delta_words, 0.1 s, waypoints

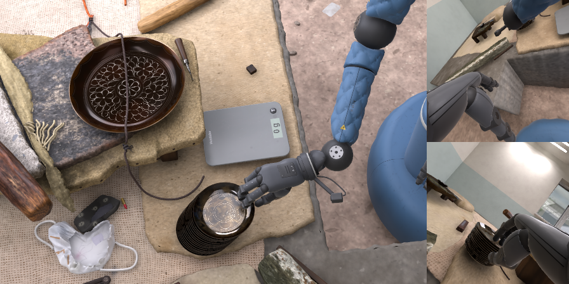R -13 1318 601, -62 77 -17, -74 -64 -20, 25, tips 17 25 124, 25 66 125, 6 66 125, -13 40 67. L 419 1309 676, 4 100 6, 63 -7 77, 96, tips 17 13 122, 29 -106 123, 6 -107 125, -18 -107 121. Camera 1420, -7 86 50, 100 8 0

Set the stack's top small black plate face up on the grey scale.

R right 0 tipaway 0 close 9t500505500i500495500m500495500r500500499 L right 0
